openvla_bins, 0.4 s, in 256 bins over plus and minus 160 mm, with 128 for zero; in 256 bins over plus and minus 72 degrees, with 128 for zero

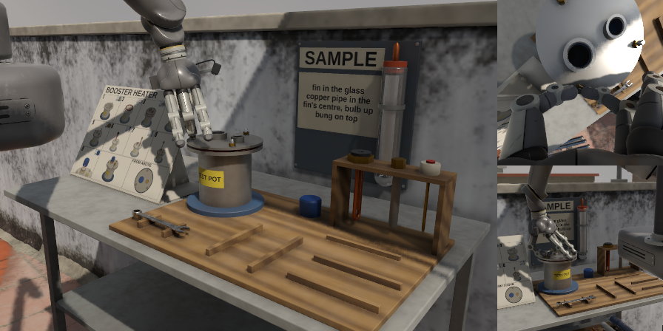R -133 -74 1058, 21 96 21, 16 18 -97, 5, tips 0 -16 159, 30 113 167, 0 12 160, -30 114 166. Base. Camera 385, 0 -97 -26

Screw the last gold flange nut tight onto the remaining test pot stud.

127 128 129 141 185 145 0 128 129 127 128 126 130 128 126 127 128 127 129 128 128 128
